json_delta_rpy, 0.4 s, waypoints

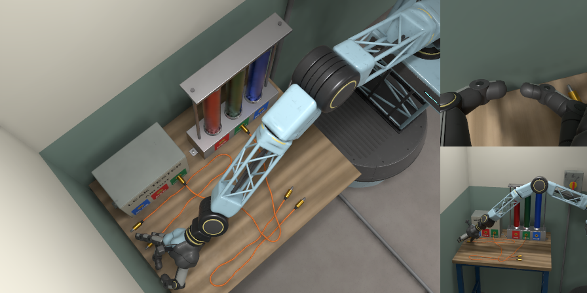R 1109 -3 67, 77 2 -64, -22 -93 -28, 18, tips 0 -22 158, 30 125 157, 0 20 160, -30 125 157. Base. Camera 993 134 1448, -19 -22 -96, -76 65 0

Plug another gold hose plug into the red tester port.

{"arm": {"position": {"x": -0.8, "y": 38.7, "z": -0.2}, "rotation": {"roll": -0.1, "pitch": 0.0, "yaw": 0.0}, "thumb": {"thumb_x": 0.0, "thumb_y": 0.1, "thumb_z": 0.0}, "middle": {"middle_x": 0.0, "middle_y": -0.1, "middle_z": 0.1}, "ring": {"ring_x": 0.0, "ring_y": -0.2, "ring_z": 0.2}}}
